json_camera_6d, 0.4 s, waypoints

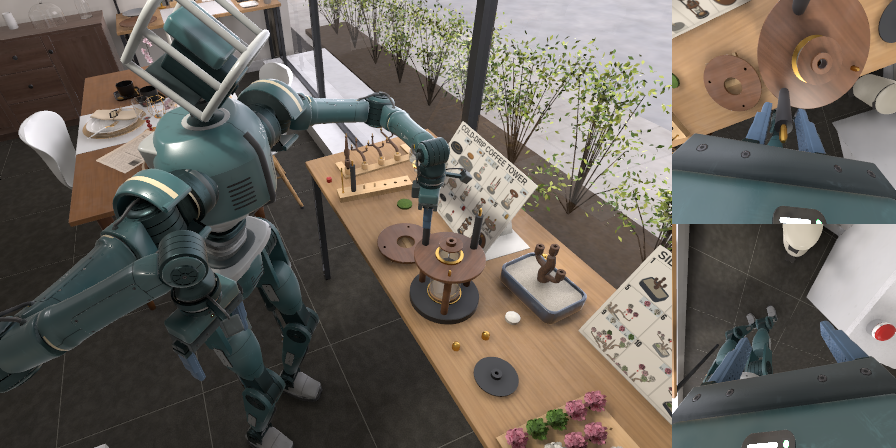R -192 204 734, 7 75 65, -51 59 -63, 97. L 245 -14 1182, 7 75 66, -25 66 -71, 34. Base. Camera 1053, -7 -75 -66
{"right": {"position": [-0.192, 0.204, 0.734], "rotation": [0.858, 0.289, -0.425, -0.509, 0.591, -0.626], "gripper": 0.097}, "left": {"position": [0.245, -0.014, 1.182], "rotation": [0.966, 0.112, -0.234, -0.248, 0.657, -0.712], "gripper": 0.034}, "base": [0.000, 0.000, 0.000]}

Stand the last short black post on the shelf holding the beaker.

{"right": {"position": [-0.192, 0.204, 0.734], "rotation": [0.858, 0.289, -0.425, -0.509, 0.591, -0.625], "gripper": 0.097}, "left": {"position": [0.238, -0.069, 1.142], "rotation": [0.968, 0.104, -0.228, -0.239, 0.657, -0.715], "gripper": 0.034}, "base": [0.000, 0.000, 0.000]}
